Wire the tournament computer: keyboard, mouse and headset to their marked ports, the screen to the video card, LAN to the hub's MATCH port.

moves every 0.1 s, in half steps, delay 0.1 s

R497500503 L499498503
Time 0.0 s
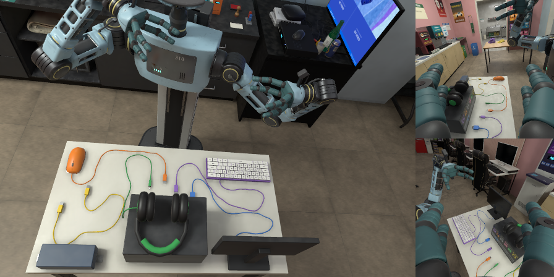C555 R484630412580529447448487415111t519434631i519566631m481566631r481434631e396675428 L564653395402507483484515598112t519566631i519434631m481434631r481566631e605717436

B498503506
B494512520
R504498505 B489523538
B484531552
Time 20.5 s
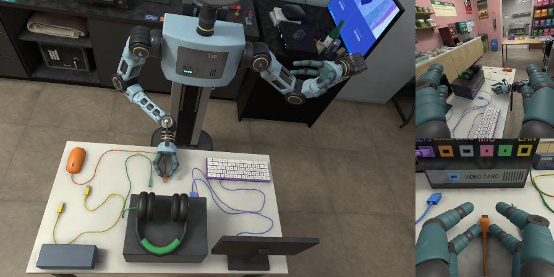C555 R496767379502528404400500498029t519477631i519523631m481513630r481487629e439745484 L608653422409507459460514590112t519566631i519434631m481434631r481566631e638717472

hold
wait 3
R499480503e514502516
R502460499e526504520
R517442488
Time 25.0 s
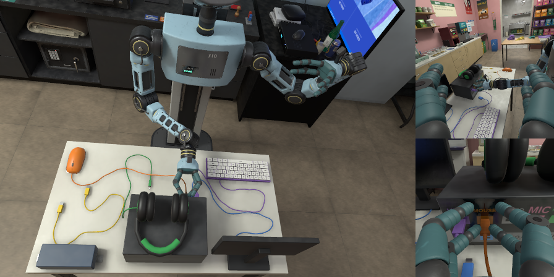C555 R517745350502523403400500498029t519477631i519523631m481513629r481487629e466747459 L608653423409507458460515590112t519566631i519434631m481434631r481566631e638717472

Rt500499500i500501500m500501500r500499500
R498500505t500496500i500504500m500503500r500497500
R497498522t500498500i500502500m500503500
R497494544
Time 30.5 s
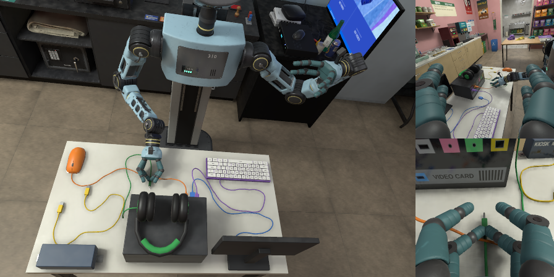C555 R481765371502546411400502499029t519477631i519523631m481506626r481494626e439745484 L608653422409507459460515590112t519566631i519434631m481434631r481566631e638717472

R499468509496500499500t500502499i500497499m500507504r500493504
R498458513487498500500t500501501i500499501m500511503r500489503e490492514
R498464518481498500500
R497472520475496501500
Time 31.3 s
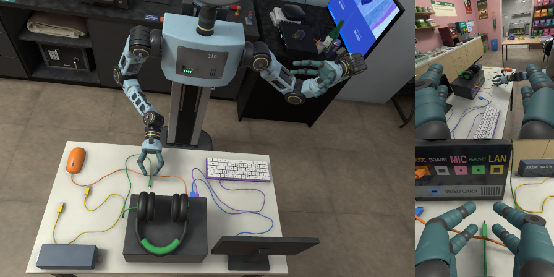C555 R481756375503531405400501497022t519481631i519519631m481519631r481481631e439743492 L608653422409507459460515590112t519566631i519434631m481434631r481566631e637717472

hold
hold
hold
hold
R497516492
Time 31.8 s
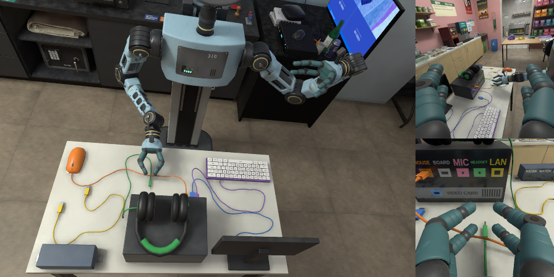C555 R481756375504528404400500496022t519481631i519519631m481519631r481481631e440742494 L608653422409507459460514590112t519566631i519434631m481434631r481566631e637717472

R498534484499500503500e511508490
R498544482e515510488
R500544487e517508494
R498536494
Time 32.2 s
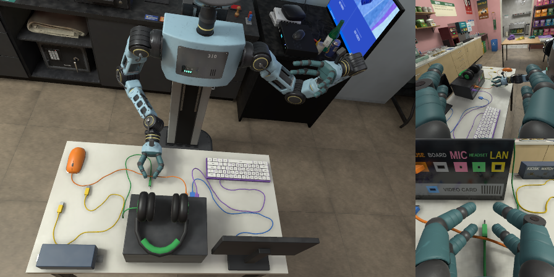C555 R481761373504527404400499496022t519481631i519519631m481519631r481481631e442744493 L608653422409507458460514590112t519566631i519434631m481434631r481566631e638717472

R498528501
R499518503
hold
Rr500499500
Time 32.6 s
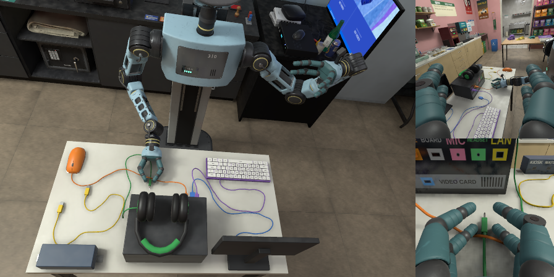C555 R481766372504527404400499496022t519481631i519519631m481519631r481482631e444744493 L608653422409507459460515590112t519566631i519434631m481434631r481566631e638717472

hold
Rm500501501
hold
R497500499506500500500
R497498497512502498500r500498500
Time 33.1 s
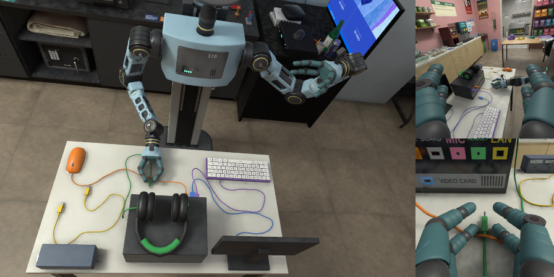C555 R481767372504528404400499496022t519481631i519519631m481519631r481482631e445744493 L608653422409507459460515590112t519566631i519434631m481434631r481566631e638717472

R497494497520502497500
R497492497526502495500
R499494496526502495500
R499494498520502497500
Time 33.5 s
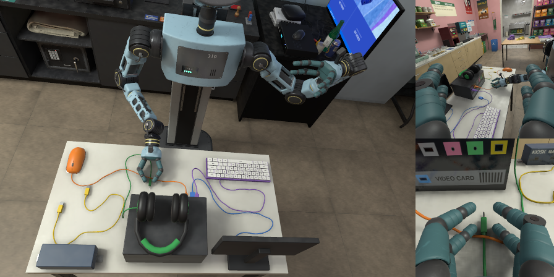C555 R481766371503540408400502498022t519481631i519519631m481520632r481480631e440744488 L608653422409507459460514590112t519566631i519434631m481434631r481566631e638717472

R500496500512500498500
hold
Rr500501500
hold
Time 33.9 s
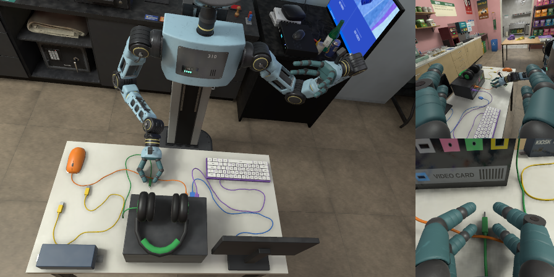C555 R481766371503546411400504498022t519481631i519519631m481520632r481480631e438744485 L608653422409507459460514590112t519566631i519434631m481434631r481566631e638717472

hold
Rt500497500i500503500m500483496r500517497
Rm500475489r500525489
Rm500475489r500524489
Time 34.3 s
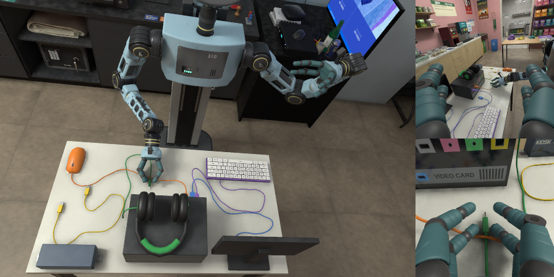C555 R481766371503546411400504498025t519479631i519520631m481513630r481487630e438744485 L608653422409507459460514590112t519566631i519434631m481434631r481566631e638717472

Rm500477487r500523487
Rm500478486r500522486
Rm500478485r500522485
Rm500479486
Rm500480487r500521486
Rm500481487r500520486
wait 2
R497490503t500503500i500497500m500514504r500487504e492498496
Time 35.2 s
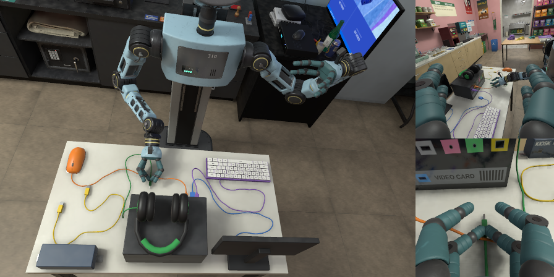C555 R481765371503546411400503498028t519478631i519522631m481505627r481494627e438744484 L608653422409507459460515590112t519566631i519434631m481434631r481566631e638717472

R496474506e490496497
R498462511492500501500e493496509
R499458515484502502500e499496522
R500468519478502504500e506496536
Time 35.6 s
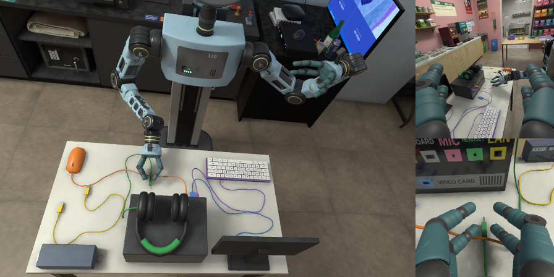C555 R481761372503544410400503498023t519480631i519520631m481517631r481483630e437744485 L608653422409507459460514590112t519566631i519434631m481434631r481566631e638717472

R499478520476500504500e515496543
R500488517478500504500e519498542
R498494513482500502500e516498533
hold
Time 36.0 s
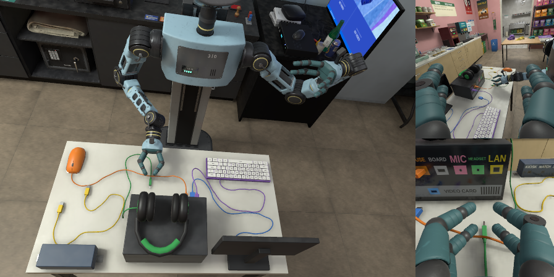C555 R481757375502531405400500498022t519481631i519519631m481519631r481482631e439743491 L608653422409507459460515590112t519566631i519434631m481434631r481566631e638717472

hold
R498498501498500501500
hold
hold
R498518494499498498500
